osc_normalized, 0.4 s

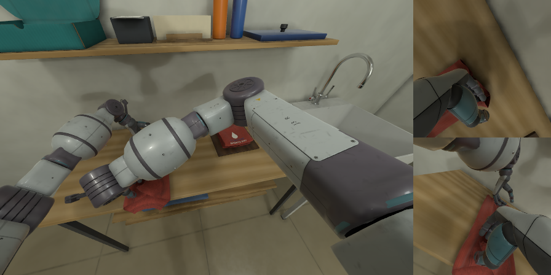R 575 195 43, 0 1 -100, 100 -6 0, 43, tips 21 26 153, 30 89 154, 6 90 154. L 886 89 62, -6 -93 -37, -3 -36 93, 29, tips 21 -35 154, 30 -80 155, 6 -88 155. Base. Camera 217 -22 593, 71 -20 -68, -27 -96 0

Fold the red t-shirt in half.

[0.011, -0.019, 0.144, 0.000, 0.000, 0.000, 0.28, 0.000, 0.000, 0.000, 0.000, 0.000, 0.000, 0.000, 0.000, 0.000, 0.006, 0.104, 0.064, 0.218, -0.015, -0.009, 0.59, 0.000, 0.000, 0.000, 0.000, 0.000, 0.000, 0.000, 0.051, -0.007, 0.000, 0.000, 0.000]
